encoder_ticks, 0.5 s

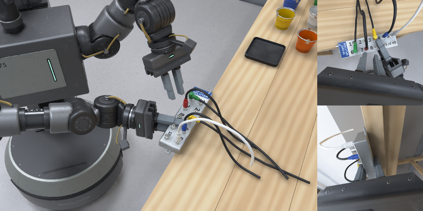R joints 104 -23 -104 79 2 -41 22, 493 395 811, 51 86 0, 0 0 -100, 22. L joints -1 140 32 121 -69 30 170, 428 400 877, 41 15 -90, 35 -94 0, 19. Torso joints 326. Camera 966 197 1497, -62 18 -76, 28 96 0
3234,1787,862,2945,2070,1581,2303,22,2031,3645,2414,3428,1262,2390,3985,19,326

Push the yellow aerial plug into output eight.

3230,1788,868,2946,2053,1584,2310,0,1900,3675,2443,3280,1240,2391,3934,19,326
